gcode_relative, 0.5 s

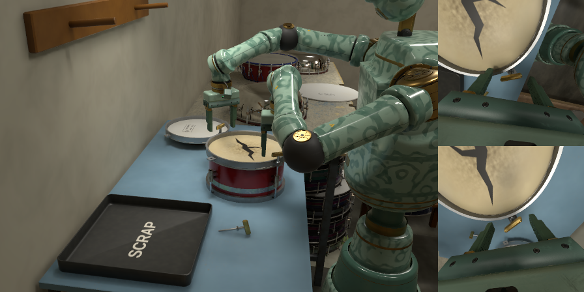R 554 -98 158, -2 -1 -100, 83 56 -2, 75. L 362 102 160, 0 -1 -100, -100 -3 0, 75. Base. Camera 388 1234 649, 12 -91 -39, -99 -14 2

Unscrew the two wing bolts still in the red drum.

T1 G91 G1 X-0.8 Y-0.3 Z-0.2 A-0.5 B-0.1 C-19.8 S0.0
T2 G91 G1 X0.6 Y0.0 Z-0.3 A-0.1 B0.1 C-19.7 S34.5
